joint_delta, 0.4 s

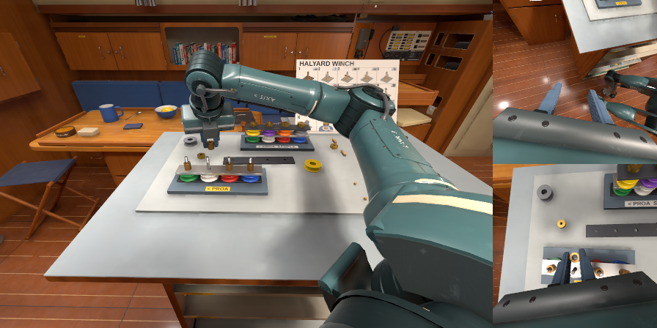R joints 100 54 -83 105 -109 96 75, 528 -294 120, 43 -22 -88, -45 -89 0, 17. L joints 128 77 -105 108 -55 78 -35, 419 280 172, 22 -55 -81, -93 -37 0, 50. Torso joints 251. Base. Head -40 33. Camera 97 -57 369, 64 -54 -55, -64 -77 0

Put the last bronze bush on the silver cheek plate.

R502497510553514511520483 B500500500
